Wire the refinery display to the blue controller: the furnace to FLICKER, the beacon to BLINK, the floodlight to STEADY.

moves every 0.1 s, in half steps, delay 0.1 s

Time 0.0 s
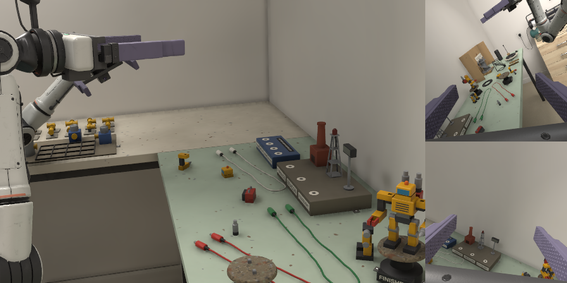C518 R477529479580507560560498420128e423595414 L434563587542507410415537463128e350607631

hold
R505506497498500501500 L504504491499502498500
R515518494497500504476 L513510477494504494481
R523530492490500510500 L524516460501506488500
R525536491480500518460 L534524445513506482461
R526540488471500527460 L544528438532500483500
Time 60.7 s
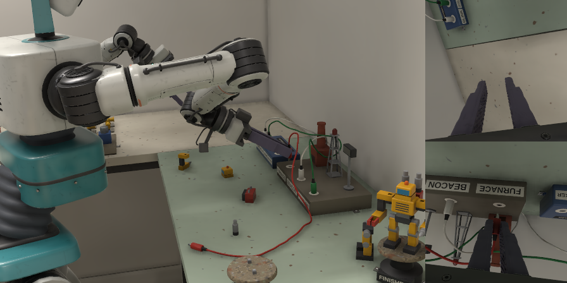C518 R544616578586550503497499600012e514546516 L475598663561577517422563495031e371584667

R501512502498498496500
R501514502
R500516500499500498500
R500514500
R500514500
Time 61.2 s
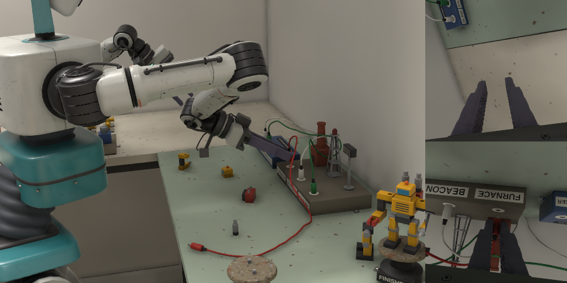C518 R544619578587548503496500600012e513548518 L475598663561577517422563495031e371584667

R500514500
R497518499499500503500
R497524499499500507500
R497530499
R495538498499498510500
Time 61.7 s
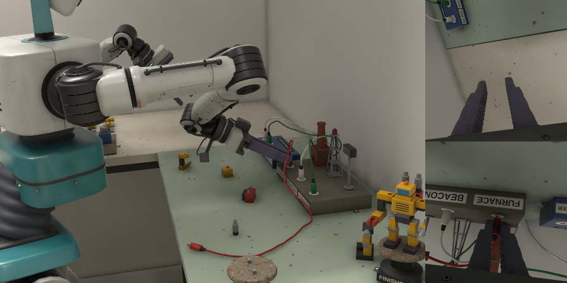C518 R544621578588548503497500600012e513550519 L475598663561577517422563495031e371584667

R495544498498498513500
R493538499
R493536499
R495524498498498508500
R497512499498498505500
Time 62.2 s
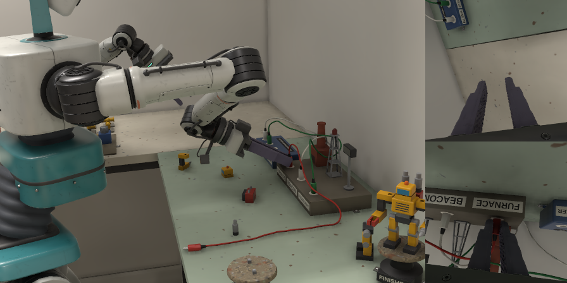C518 R544622578588547503497500600012e513550519 L475598662561577517422563495031e371584667

R497504499499498503500
R499498498
hold
R500498500500500500500
hold
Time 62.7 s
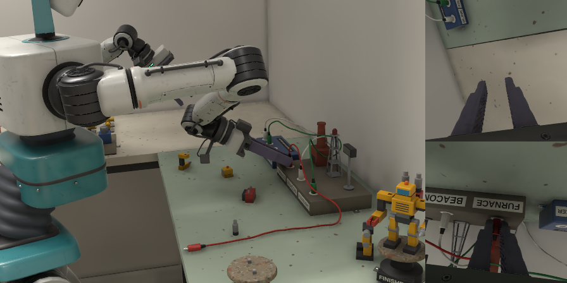C518 R544622578587548504496500600012e513550518 L475598663561577517422563495031e371584667

hold
R499498498499500498519
hold
hold
hold
hold
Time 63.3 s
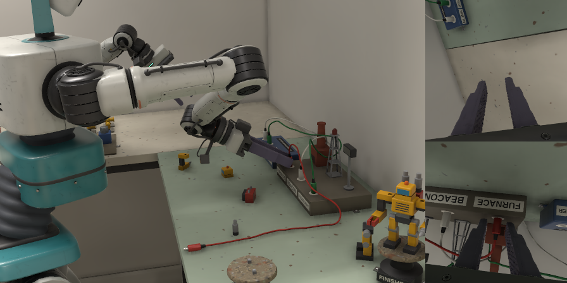C518 R544622578588548504496500600031e513550519 L475598663561577517422563495031e371584667

hold
R484488500
R469474497
R455462488499502503500
R444458476500502509500
R438464452498504526500
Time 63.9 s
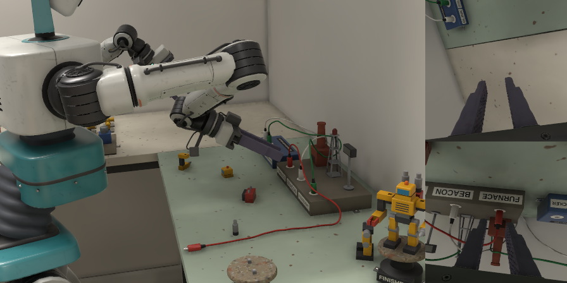C518 R536616576587549503496500600031e513547519 L475598663561577517422563495031e371584667

R440474430497508545500
R446488418496508556500
R453502409494508560500
R457512403493504563500
R460516401495500562500
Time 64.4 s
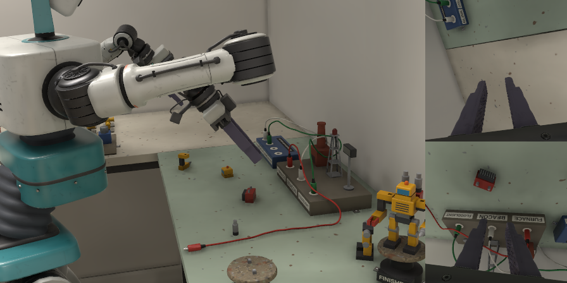C518 R520612552551586496501504600031e514540487 L475598663561577517422563495031e371584667

R464518399496498559500
R463518397497498558500
R462514396496496556500
R459508395497494554500
R456504394498494551500
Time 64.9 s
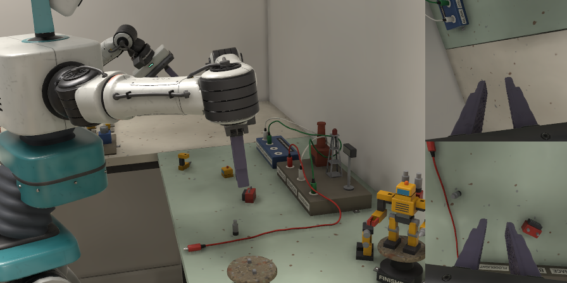C518 R510615527504600495495505600031e504547458 L475598663561577517422563495031e371584667

R454502393498492551500
R454500398495490550500
R456500406495490550500
R461504423495490546500
R465510444496492539500
